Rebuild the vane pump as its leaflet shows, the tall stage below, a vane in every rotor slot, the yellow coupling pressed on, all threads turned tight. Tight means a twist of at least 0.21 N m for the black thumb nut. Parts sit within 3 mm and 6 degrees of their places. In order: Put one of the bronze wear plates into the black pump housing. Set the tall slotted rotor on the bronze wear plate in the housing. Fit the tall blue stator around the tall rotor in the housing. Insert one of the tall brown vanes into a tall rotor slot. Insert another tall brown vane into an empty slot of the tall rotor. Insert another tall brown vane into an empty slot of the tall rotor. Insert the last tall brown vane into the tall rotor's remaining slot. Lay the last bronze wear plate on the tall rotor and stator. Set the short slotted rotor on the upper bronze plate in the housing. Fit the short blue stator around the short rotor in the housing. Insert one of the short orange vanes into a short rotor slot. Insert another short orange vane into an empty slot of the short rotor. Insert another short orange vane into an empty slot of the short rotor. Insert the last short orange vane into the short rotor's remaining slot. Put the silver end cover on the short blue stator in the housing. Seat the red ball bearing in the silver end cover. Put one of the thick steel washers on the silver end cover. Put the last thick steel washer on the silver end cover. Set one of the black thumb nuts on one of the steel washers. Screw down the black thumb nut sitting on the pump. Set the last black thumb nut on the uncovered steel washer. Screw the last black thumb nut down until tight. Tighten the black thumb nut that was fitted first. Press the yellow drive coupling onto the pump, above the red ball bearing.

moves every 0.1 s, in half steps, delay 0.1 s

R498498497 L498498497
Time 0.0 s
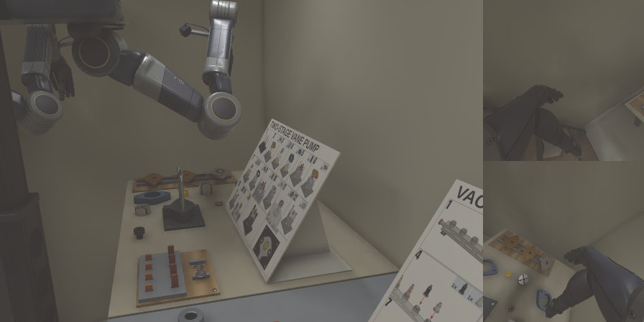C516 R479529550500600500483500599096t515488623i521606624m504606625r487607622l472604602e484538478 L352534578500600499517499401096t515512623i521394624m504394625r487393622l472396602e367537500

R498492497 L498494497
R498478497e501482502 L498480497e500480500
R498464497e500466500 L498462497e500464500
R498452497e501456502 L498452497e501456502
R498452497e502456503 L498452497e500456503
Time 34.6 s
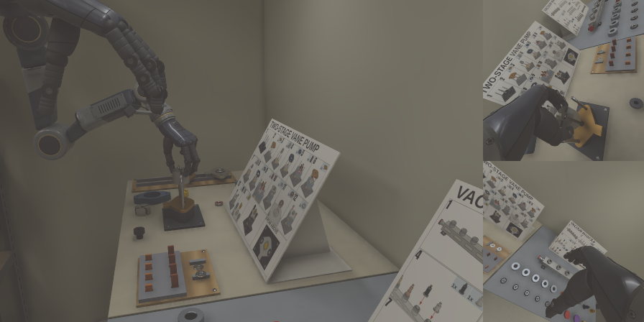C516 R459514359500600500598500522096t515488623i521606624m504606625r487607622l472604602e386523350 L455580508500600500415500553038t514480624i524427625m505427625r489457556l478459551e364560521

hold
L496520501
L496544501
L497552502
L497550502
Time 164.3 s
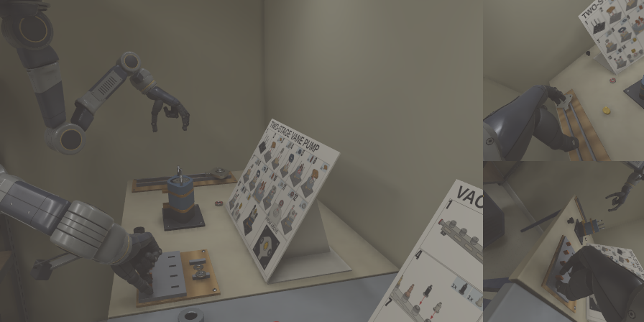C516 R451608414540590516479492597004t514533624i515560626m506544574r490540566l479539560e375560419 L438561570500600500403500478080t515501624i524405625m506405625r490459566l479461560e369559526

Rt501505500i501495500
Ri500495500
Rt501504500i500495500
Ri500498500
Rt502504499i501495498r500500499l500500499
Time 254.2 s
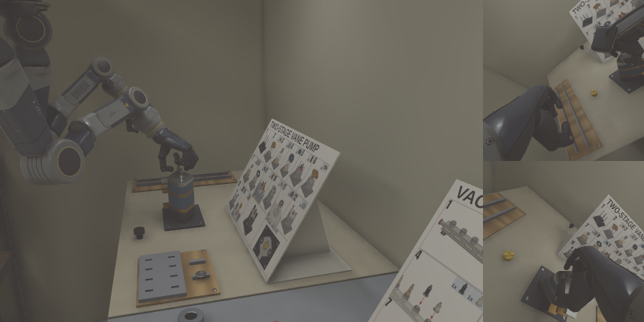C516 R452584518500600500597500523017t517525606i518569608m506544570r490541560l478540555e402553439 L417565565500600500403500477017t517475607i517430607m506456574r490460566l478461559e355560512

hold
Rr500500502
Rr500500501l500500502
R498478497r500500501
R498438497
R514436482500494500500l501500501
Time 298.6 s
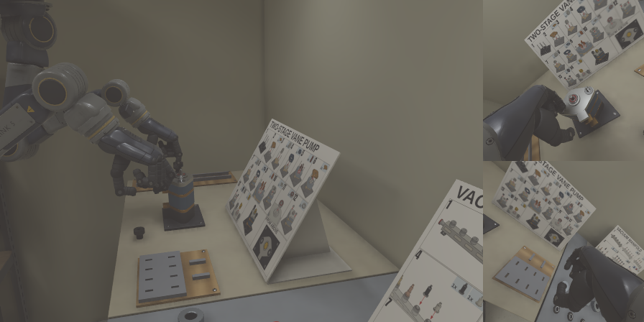C516 R452565418500600500597500523016t517525606i517569608m506543574r490540566l479539559e365558415 L443578514500600500403500478025t515483624i517428625m507457574r490460566l479461560e346557501

L489502521500500500500i499498500e494498489
L499502521i499492501
L505500519i499490501
L512500519i499488501
L519502515i499486501
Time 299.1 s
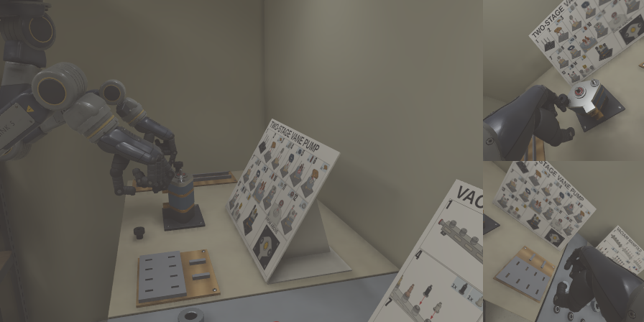C516 R452565419500600500597500523016t517525606i517569608m506543574r490540566l479539559e365558415 L440578519500600500403500477022t515483624i516434624m507457574r490460566l479461560e345556499

L526502508i499484501
L529502498i499482501
L526502488i500487501
L517500479
L506498478i501504500
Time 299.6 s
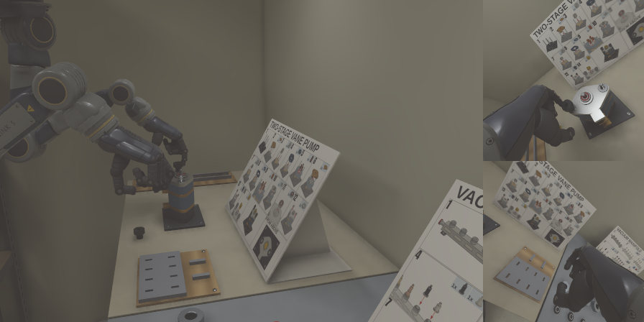C516 R452565419500600500597500523016t517525606i517569608m506543574r490540566l479539559e365558415 L446578521500600500403500477031t515483624i514417625m507457574r490460566l479461560e350559508

L497498480i500508500
L489498483
L485500484i500508500
L479500486i501510500
L471500492i501513499
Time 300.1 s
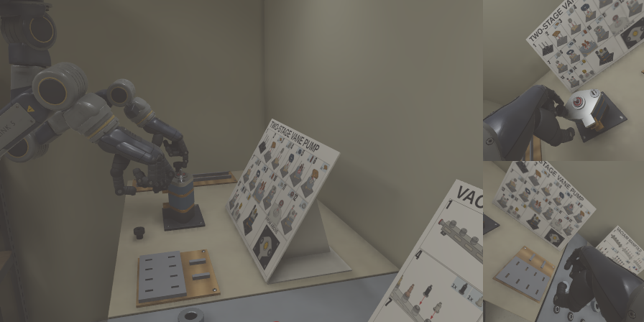C516 R452565419500600500597500523016t517525606i517569608m506543574r490540566l479539559e365558415 L446578515501600500403501477032t515483624i514415626m507457574r490460566l479461560e348558506

L468500501i501515499
L470500513i500517498
L475500524i499512498
L485500529i498506499
L497502525i499500500
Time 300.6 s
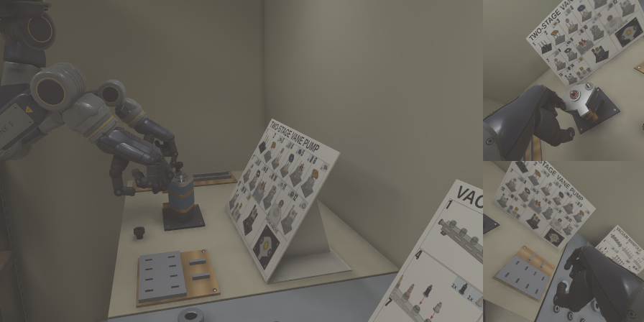C516 R452564418500600500597500523016t517525606i517569608m506543574r490540566l479539559e365558415 L440578515500600500403500478024t515483624i516431624m507457574r490460566l479461560e344556499

L507500522i499495501
L513500517i499492501
L518502511i499489502
L522502506i499486502
L527502499i499483502
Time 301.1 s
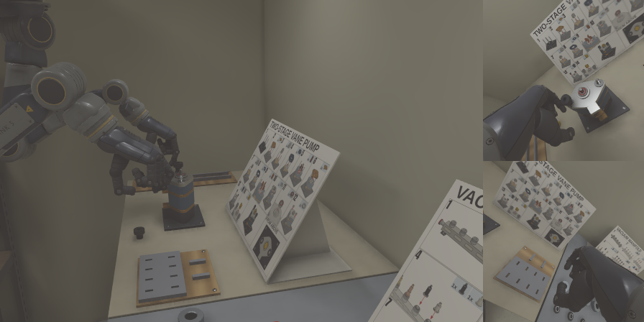C516 R452564419500600500597500523016t517525606i517569608m506543574r490540566l479539559e365558415 L442578521500600500403500477021t515483624i516435624m507457574r490460566l479461560e347558503

L529504488i499482502
L524504479i500480501
L520504470i500477501
L515504461i500475501
L510504454i501473501
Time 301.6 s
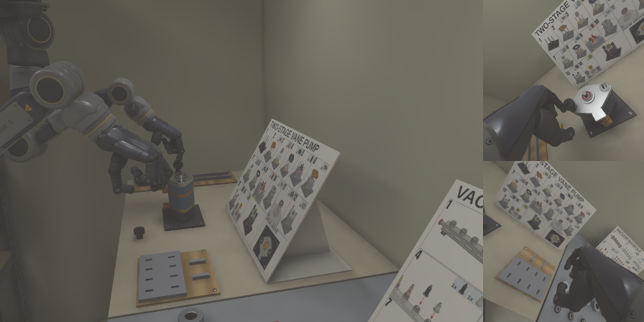C516 R451564420500600500597500523016t517525606i517569608m506543574r490540566l479539559e365558415 L445578522500600502403501474023t515483624i515433624m507457574r490460566l479461560e350559510

L504504449i501473500e491496482
L500504450i502474500e485492471
L497504450i503478499e481490469
L494504456i504482499
L493502465i505488499
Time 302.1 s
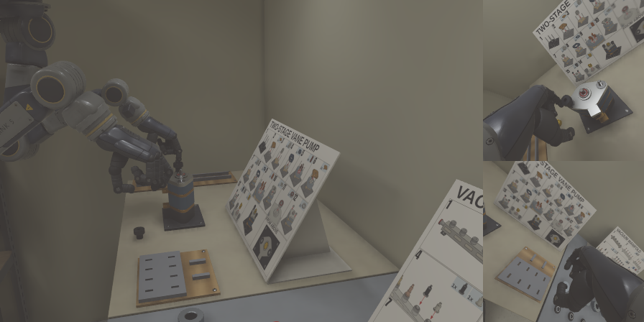C516 R451564420500600500597500523016t517525606i517569608m506543574r490540566l479539559e365558415 L441578520500600502404501471031t515483624i512416626m507457574r490460566l479461560e346557503

L495502474i506494500
L499502483i507500501
L504500492i507505501
L509500498i508508501
L516502501i507510501
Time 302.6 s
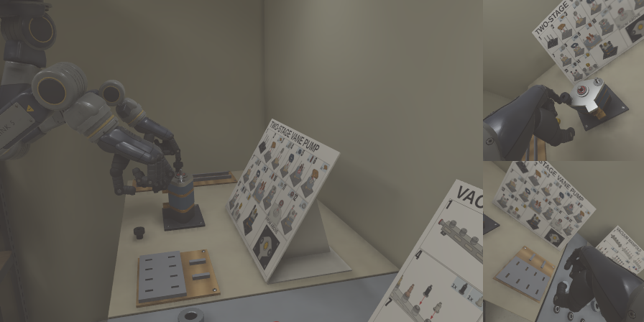C516 R452564419500600500597500522016t517525606i517569608m506543574r490540566l479539559e365558415 L440578520500600501404501474035t515483624i512409625m507457574r490460566l479461560e344556498

L520502500i506509501
L522502493i504506501
L523502487
L528504481
L531504474i502493501
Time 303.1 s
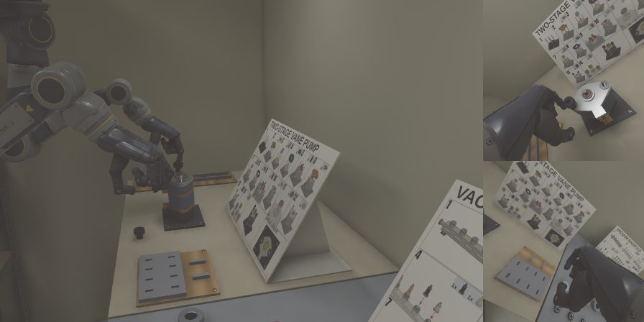C516 R452564419500600500597500523016t517525606i517569608m506543574r490540566l479539559e365558415 L444578523501600501403501475024t515483624i517430625m507457574r490460566l479461560e349558506

L527504472i501492501
L514502479i501496500
Li498499499
Li497501499
hold
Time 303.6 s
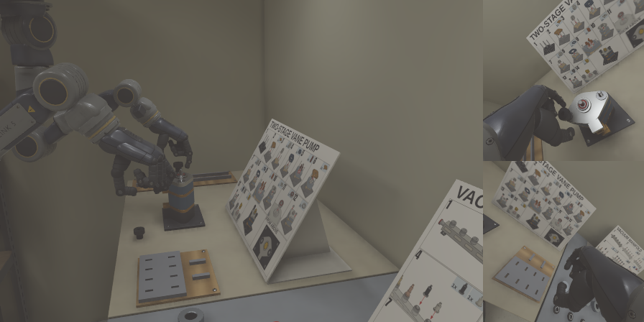C516 R453565419500600500597500523016t517525606i517569608m506543574r490540566l479539559e365558415 L450578519500600500403500477028t515483624i518422626m507457574r490460566l479461560e353560514

Li498502500
Li499501500
L498500501
L498498501
hold
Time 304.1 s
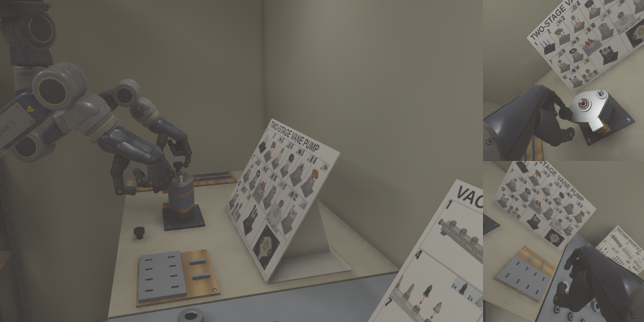C516 R452565419500600500597500523016t517525606i517569608m506543574r490540566l479539559e365558415 L449578519500600500403500477028t515483624i515424625m507457574r490460566l479461560e353560514

hold
hold
hold
Rt501498504i499503506
Rt501488514i498515515
Rt500475518i498528516
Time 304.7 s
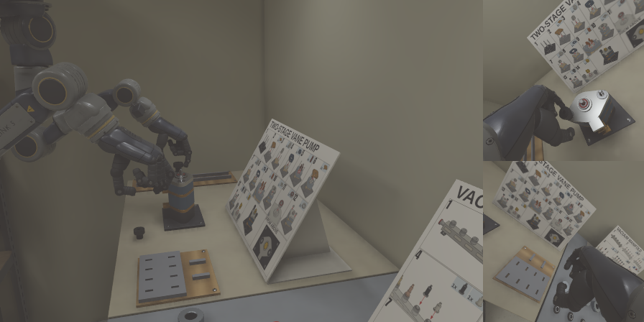C516 R452565419500600500597500523022t518522612i516575616m506543574r490540566l479539559e365558415 L449578520500600500403500477028t515483624i515424625m507457574r490460566l479461560e353560514

Rt498468512i499531508
Rt499476503
Rt498488499
Rt499495499
hold
R498502507500502500500t499504501i500496501 L497494500
